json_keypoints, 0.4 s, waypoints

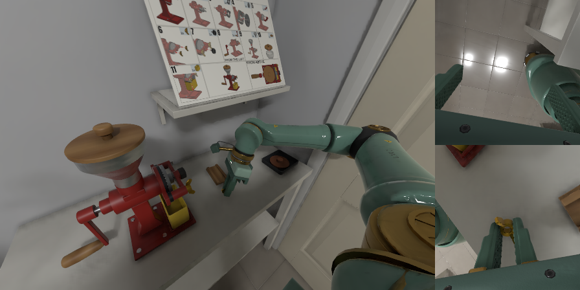R 415 -255 54, 0 38 -93, 88 -43 -18, 16. L 330 465 182, 0 0 -100, 0 -100 0, 110. Base. Head -34 34. Camera 171 -50 456, 68 -47 -56, -57 -83 0
{"right": {"points": [414.7, -300.9, 165.2, 398.7, -247.7, 57.3, 430.3, -263.2, 51.0]}, "left": {"points": [330.5, 464.5, 301.6, 330.2, 399.6, 181.6, 330.0, 529.6, 181.7]}, "base": [0.0, 0.0, 0.000], "head": [-0.601, 0.600]}

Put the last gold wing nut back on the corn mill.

{"right": {"points": [455.2, -301.1, 162.4, 445.4, -211.7, 82.3, 464.4, -216.0, 77.7]}, "left": {"points": [330.6, 464.5, 301.6, 330.3, 399.6, 181.5, 330.1, 529.6, 181.7]}}
